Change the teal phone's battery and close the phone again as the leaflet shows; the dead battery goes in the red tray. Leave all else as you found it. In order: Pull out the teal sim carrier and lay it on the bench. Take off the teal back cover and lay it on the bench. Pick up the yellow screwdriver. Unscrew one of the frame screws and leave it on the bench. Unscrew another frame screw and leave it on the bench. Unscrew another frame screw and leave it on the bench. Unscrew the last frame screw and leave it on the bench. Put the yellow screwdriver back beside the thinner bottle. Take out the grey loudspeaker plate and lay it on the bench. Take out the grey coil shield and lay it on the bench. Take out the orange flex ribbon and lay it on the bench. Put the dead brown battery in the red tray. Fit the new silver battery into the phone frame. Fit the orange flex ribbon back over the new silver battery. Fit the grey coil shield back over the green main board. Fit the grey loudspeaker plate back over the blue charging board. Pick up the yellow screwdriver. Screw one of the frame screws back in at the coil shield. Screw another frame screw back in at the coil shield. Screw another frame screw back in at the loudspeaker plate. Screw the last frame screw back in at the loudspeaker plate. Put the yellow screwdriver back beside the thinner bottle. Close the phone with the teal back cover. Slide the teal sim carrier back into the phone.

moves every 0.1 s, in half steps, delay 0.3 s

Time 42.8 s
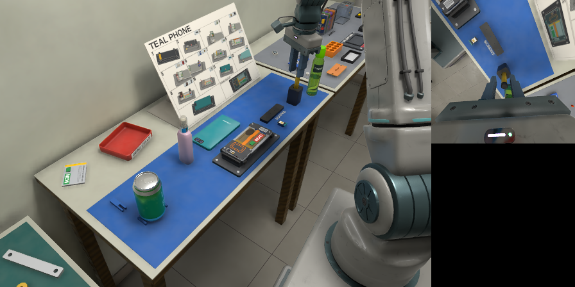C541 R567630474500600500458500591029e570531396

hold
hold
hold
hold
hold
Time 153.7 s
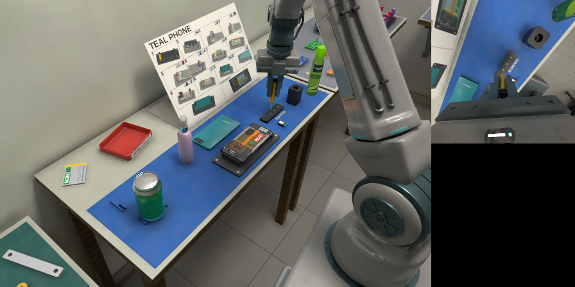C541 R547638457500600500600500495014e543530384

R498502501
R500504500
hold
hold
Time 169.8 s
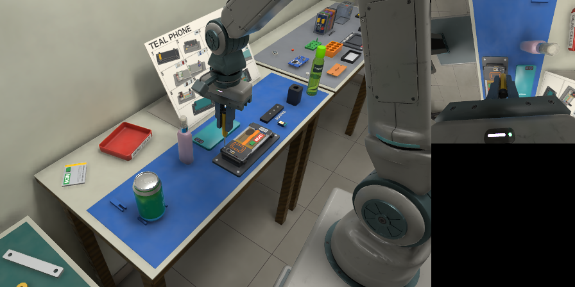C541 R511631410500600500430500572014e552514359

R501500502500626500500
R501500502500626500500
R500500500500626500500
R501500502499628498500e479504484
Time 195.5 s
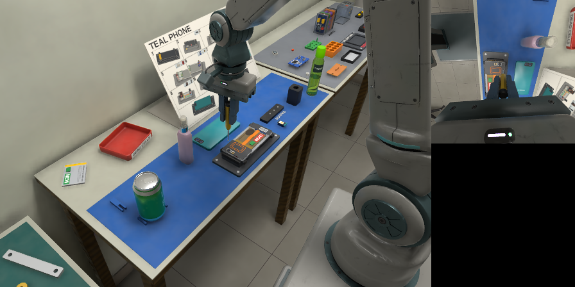C541 R514627415500600500420500560014e555513359

R535498547502584499500
R533498545500584500500
R533500545500584500500
R533502545500584500500
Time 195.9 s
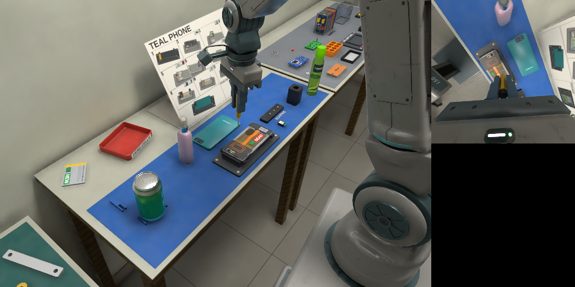C541 R522625425500600500475500597014e553514361

R533500545500584500500
R533500545499584498500
R533502545499582498500
R533504545500582500500
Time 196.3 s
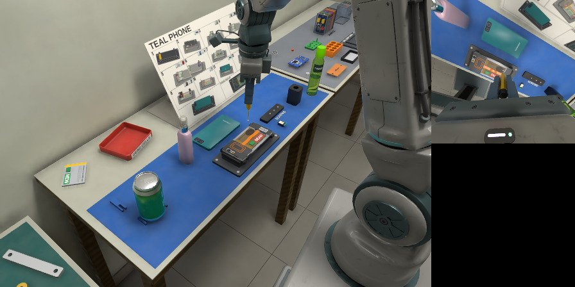C541 R528625433500600500527500596014e551516365

R535512544502582499500
R535520544500582500500
R529528541500576500500e469528534
R527532538500570500500
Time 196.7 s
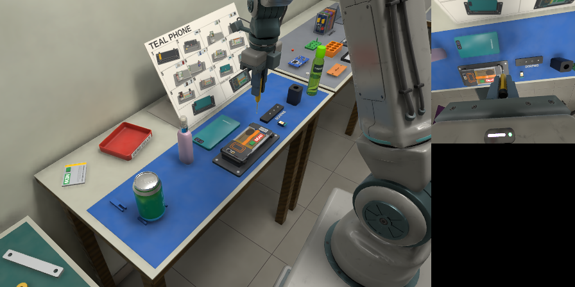C541 R535625442500600500576500565014e548520370

R520534530502556499500
R518530524500542500500
R513522515500528500500
R508514509500518500500
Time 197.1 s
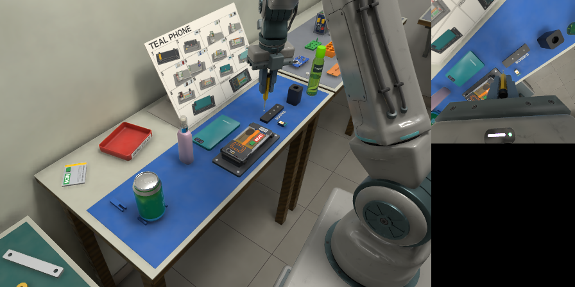C541 R541631450500600500598500518014e542525377

hold
hold
hold
R500500500500500500500
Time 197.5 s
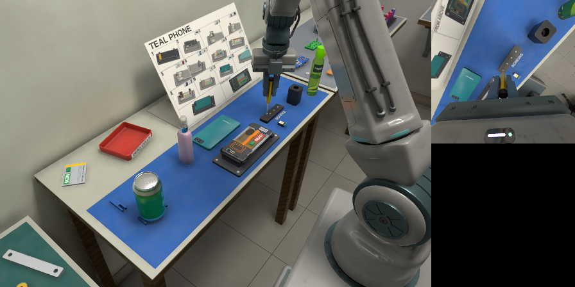C541 R544635453500600500600500499014e541528380

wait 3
R499504498
R499508498
R499510498
R500510500
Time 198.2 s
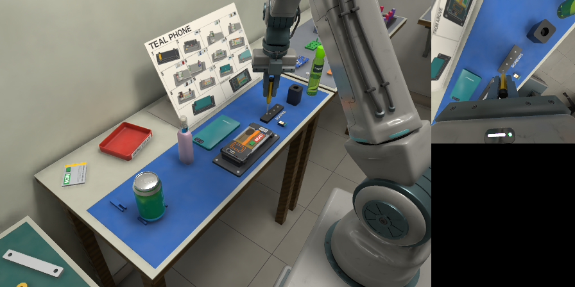C541 R544636453500600500600500499014e541528380

hold
R499504498
R499502498
R500502500
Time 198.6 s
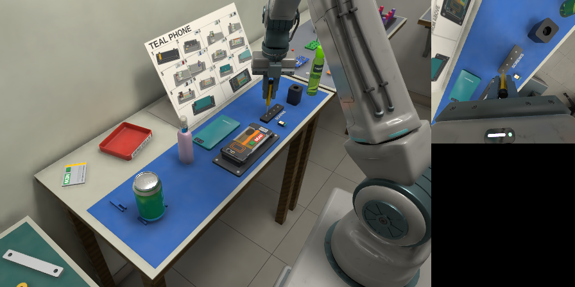C541 R543638453500600500600500499014e540529381

hold
R502502499
R502504499
hold
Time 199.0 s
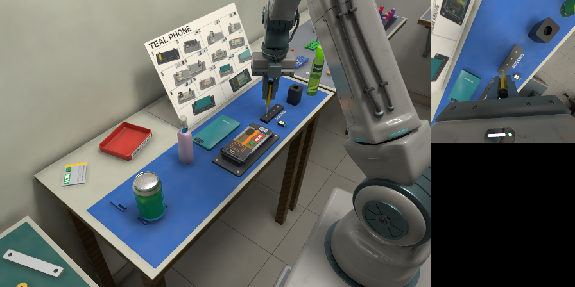C541 R543638453500600500600500499014e540529381

R500506500
R500504500
hold
hold
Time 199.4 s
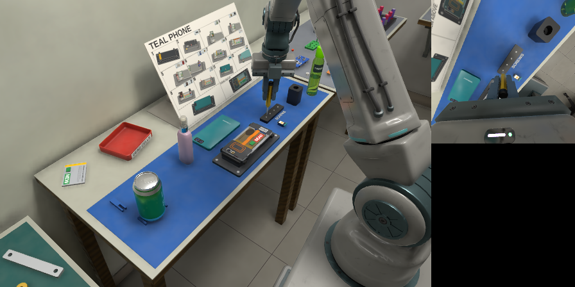C541 R544638453500600500600500499014e540529381

R504502505492500507500
R505500509485500513500
R510500515477500520500
R513502515471500522500
R514504517470500523500
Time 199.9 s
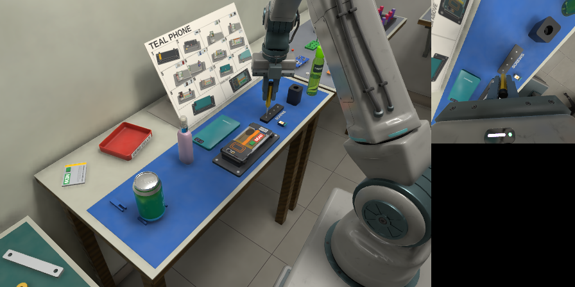C541 R544639453497600497600503499014e542530384

R512504514474500522500
R505502506485500513500
R500500500494500505500
R495500497
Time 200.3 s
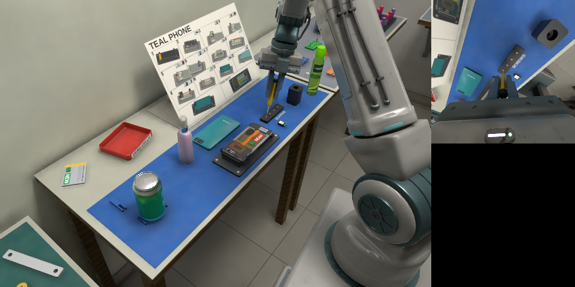C541 R546639457483596478598517497014e549537397

R495500494
R495500494
R496498495
R496492495503500497500
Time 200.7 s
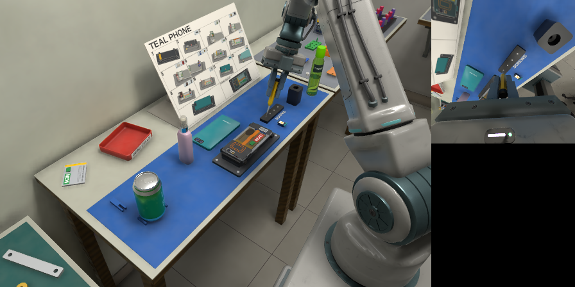C541 R546640457479594473598521496014e549538398

R498486494506500495500
R498486494
hold
hold
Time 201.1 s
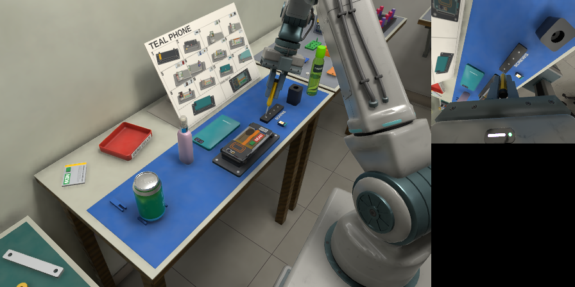C541 R545639456480594474598520497014e549536395

hold
hold
R503492503503492503500
R505482506504482505500
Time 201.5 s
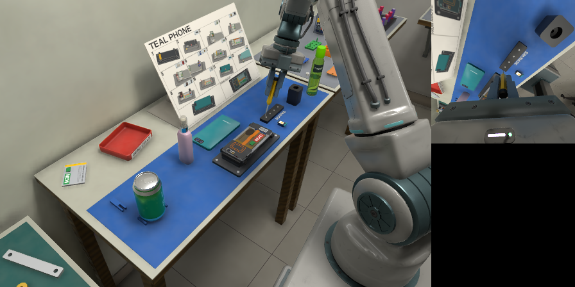C541 R545637455481595476598519497014e548535395

R513464512508466509500
R520452517510448512500
R528446523517434514500
R529450525522426513500
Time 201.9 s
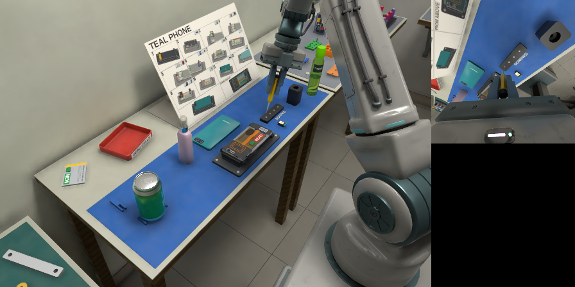C541 R546634456481595476597522510014e550534394

R532458528525422508500
R532470528527422503500
R530484529527424498500
R529494528527426495500
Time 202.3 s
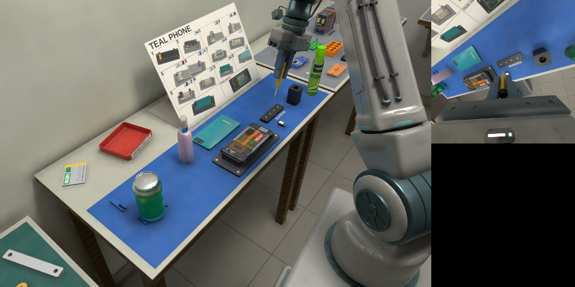C541 R552624461484597480577524558014e557531393

R530502529525424495500e506494492
R532506531522420495500
R532510531516416494500
R530510529512416495500
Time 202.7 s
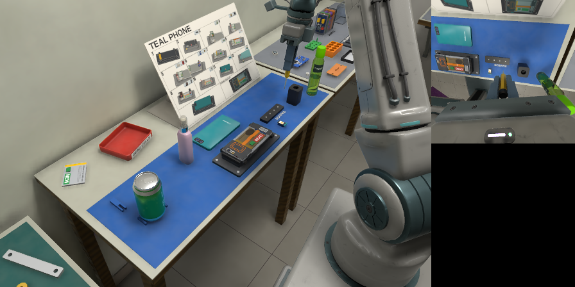C541 R558622467494600492535509593014e560529391

R526510525506426498500
R521510519504440499500
R515508514503458500500
R509504508500474500500
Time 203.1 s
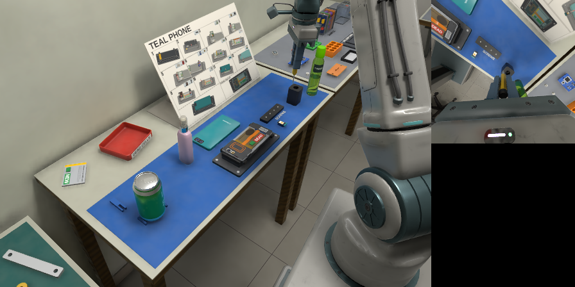C541 R565624473500600499479501598014e564530393

R505502503500488500500
hold
hold
hold
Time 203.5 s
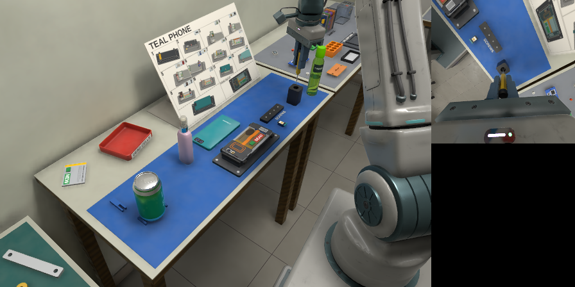C541 R567625475500600500458500591014e566531395

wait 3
R500508500
R500518500
R500532500
R501538502
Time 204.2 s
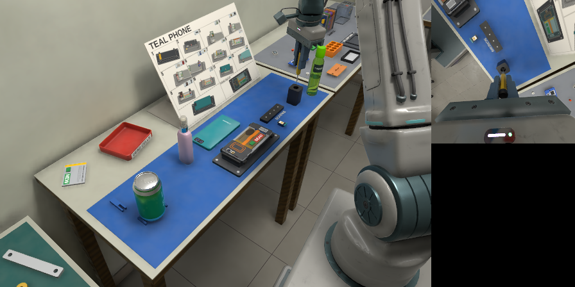C541 R567625475500600500459500591014e566531395

R500540500
R500540500
R500540500
R500536500
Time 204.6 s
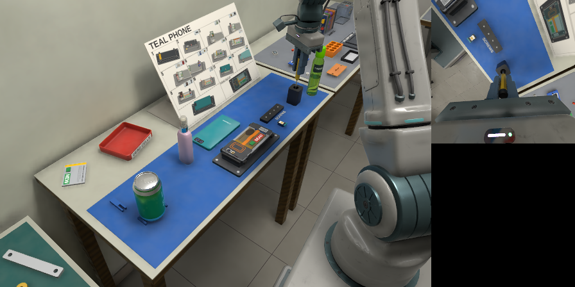C541 R567632475500600500459500591014e566533397

R500526500
R500516500
hold
R500502500
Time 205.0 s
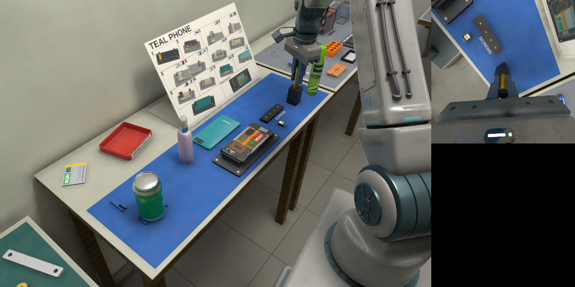C541 R567640475500600500459500591014e566535400

hold
hold
R500500500500500500515
hold
hold
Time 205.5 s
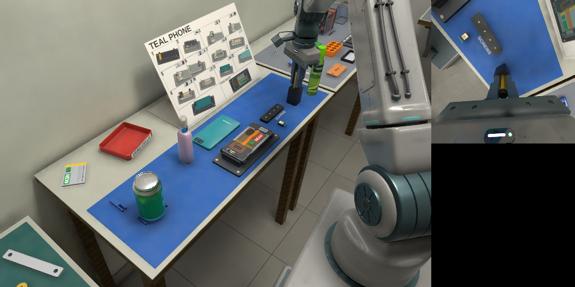C541 R567641475500600500459500591014e566536400

hold
hold
hold
hold
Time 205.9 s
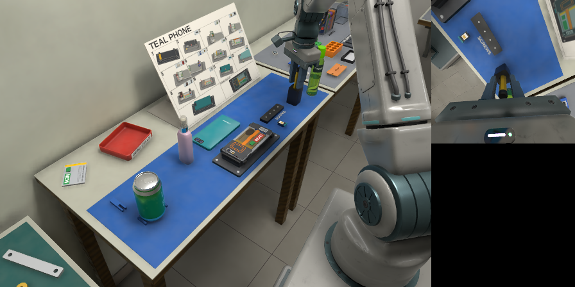C541 R567641475500600500459500591029e566536400

hold
hold
hold
R500488500
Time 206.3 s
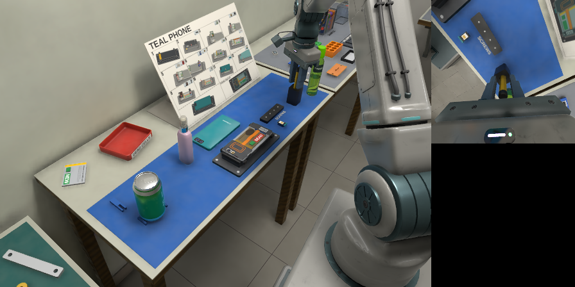C541 R567641475500600500459500591029e566536400

R499474498
R495452494500498500500
R490438485500496500500
R474442464500488500500
R459458440500482500540
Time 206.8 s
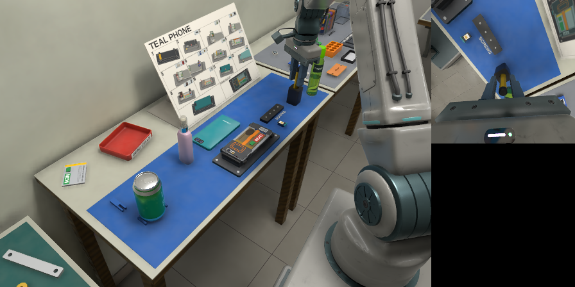C541 R567636475500600500458500591029e566534398

R446476422500476500540
R443486415500474500539
R440496412500474500500
R441504413499474498500
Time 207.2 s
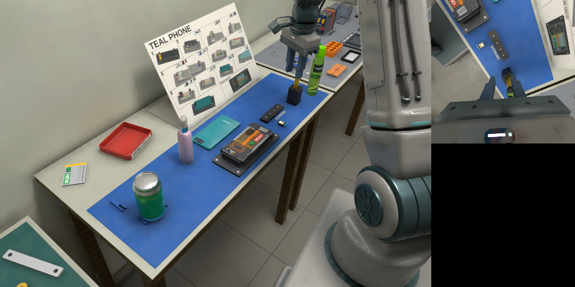C541 R559627464500600501448500585065e565525387

R441522416499474498500
R445538421500476500500
R451554431498480501500
R459560440498482501500
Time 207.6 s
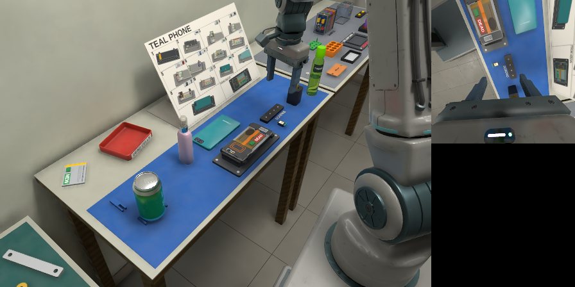C541 R546629444501600501431500573072e563519376

R467558452500486500500
R476548463500490500500e477506507
R485534479500494500500
R492524491
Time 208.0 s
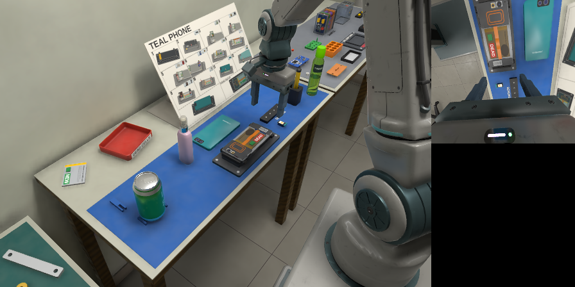C541 R538639434500600500424500565072e560519374

R497510497500498500500
hold
hold
hold
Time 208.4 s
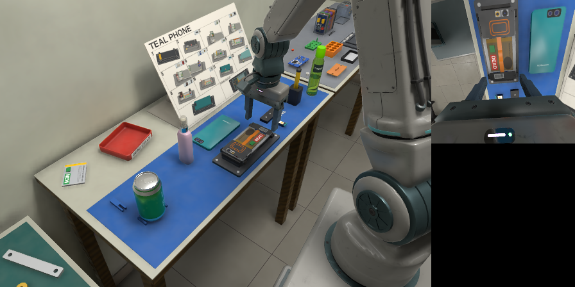C541 R536644431500600500422500563072e557520376

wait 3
R500510500
R500518500
R502522499
R501518502
hold
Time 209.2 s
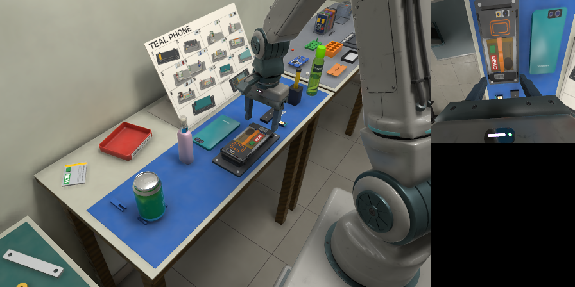C541 R536646431500600500422500562072e556520377

R500504500
hold
R500500500500500500460
R500500500500500500460
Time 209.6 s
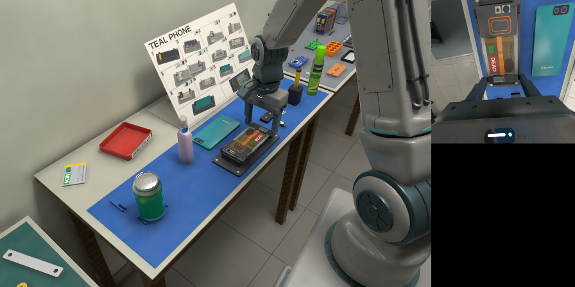C541 R536649431500600500422500562072e556521379

R500500500500500500460
R500500500500500500490
R500496500500500500490
R500492500500500500490
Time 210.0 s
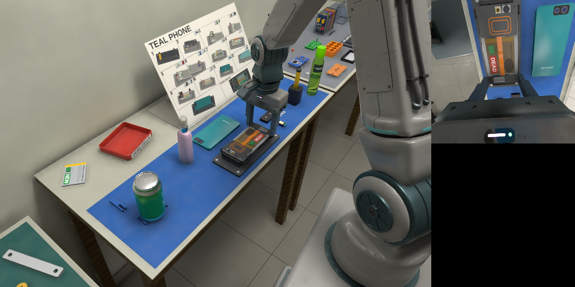C541 R536649431500600500422500562064e556521379

R500486500
R500484500
R500482500
R500482500
R500488500
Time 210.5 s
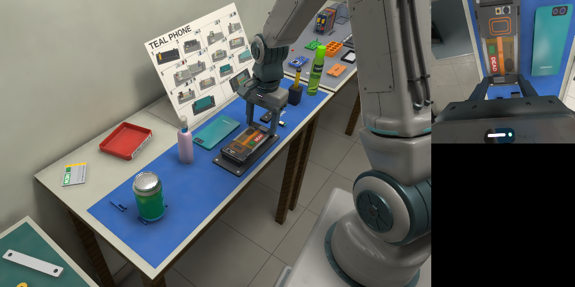C541 R536647431500600500422500562064e556520377

hold
hold
hold
R497494508
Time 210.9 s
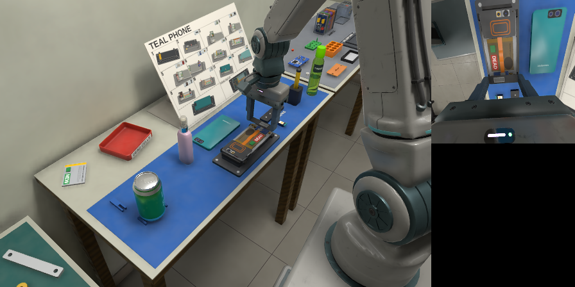C541 R536644431500600500422500562064e557519376

R491490521
R481492543
R471498562
R463500579
R461502583
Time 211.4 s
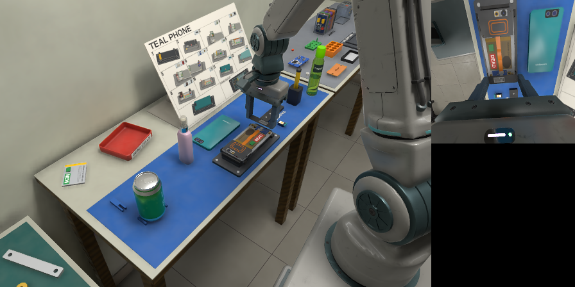C541 R535643433500600500422500562064e556521377

R466514574
R474532556
R485548534
R492556518
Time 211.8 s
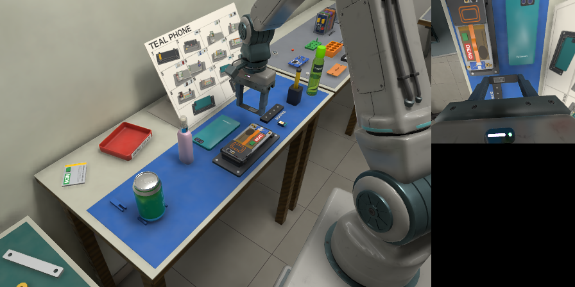C541 R527643451501600500422501562064e552528388

R497550505
R500536503
R500522500
R500514500
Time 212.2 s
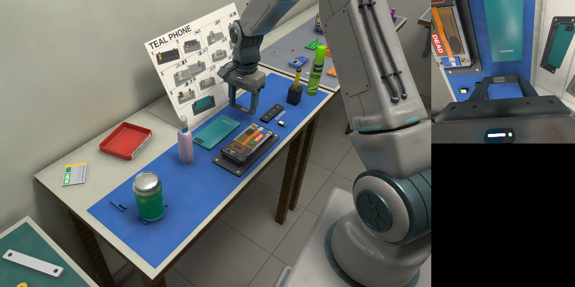C541 R525653456501600500422500562064e549536395

R499508498
R500504500500500500510
R500504500498500501509
hold
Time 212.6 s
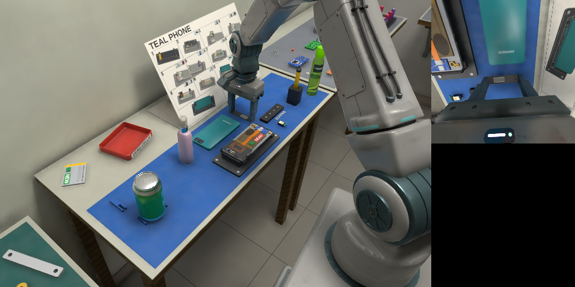C541 R525657456500600501422500562064e548537396

R498504501500500500500
hold
hold
hold
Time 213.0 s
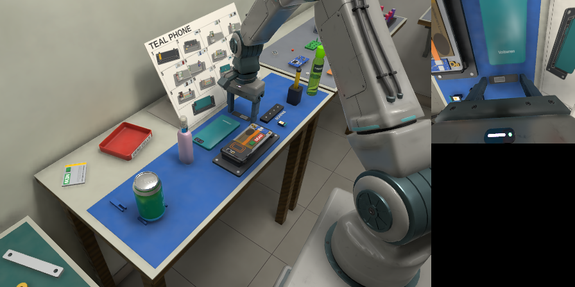C541 R525657456500600500422500562073e549537397

hold
R497492500
R499478498
R499450493
R498432483
R495432467e505456448
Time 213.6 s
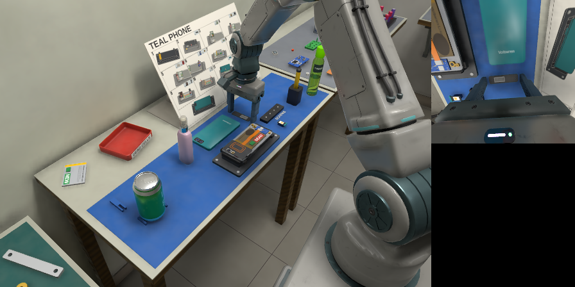C541 R525656456500600500422500562073e549536396

R493446446
R491470421
R489488401
R487500390
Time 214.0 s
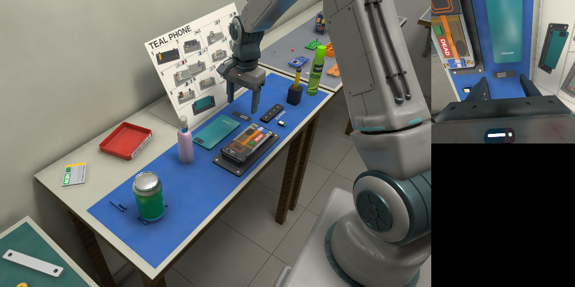C541 R524644451500600501422499562073e550528386

R487500390
R490500396
R489500404
R491506421
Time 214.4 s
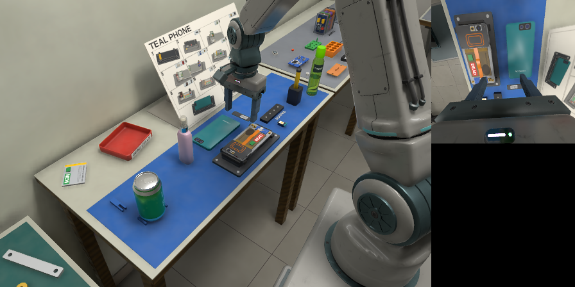C541 R522641431500600501422499562073e552520373

R492512441
R497518466
R498518483
R499512496
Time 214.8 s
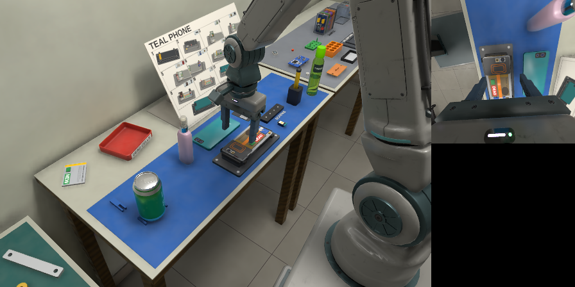C541 R520642413500600501422499562073e553516365

hold
hold
hold
hold
